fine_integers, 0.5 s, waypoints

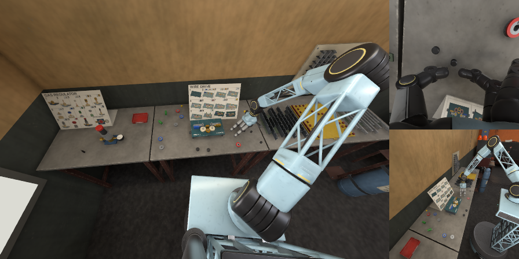R 654 -161 892, 1 1 -100, -49 87 0, 19, tips 0 -23 158, 30 125 157, 0 19 160, -30 122 159. Base. Camera 11 209 1771, 56 4 -83, 7 -100 0
65366,-16086,89223,-7893,30323,47,1898,0,-2329,15808,3034,12471,15701,0,1900,16001,-3034,12205,15941,0,0,0

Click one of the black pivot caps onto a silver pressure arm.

65339,-16073,89182,-7864,30317,17,1694,0,-2161,15805,3034,12369,15695,0,1897,16023,-3034,12428,15706,0,2,1
